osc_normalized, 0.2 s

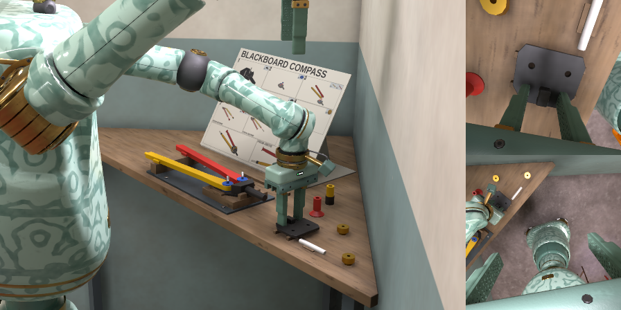R 472 -86 444, 0 0 -100, -10 -100 0, 110. L 532 111 28, 0 1 -100, -87 -49 -1, 36. Base. Camera 169 -1223 662, 17 93 -34, 98 -17 0

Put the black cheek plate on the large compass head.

[0.000, 0.000, 0.000, 0.000, 0.000, 0.000, -1.00, 0.003, 0.000, 0.002, 0.000, 0.000, 0.000, 0.96, 0.000, 0.000, 0.000]
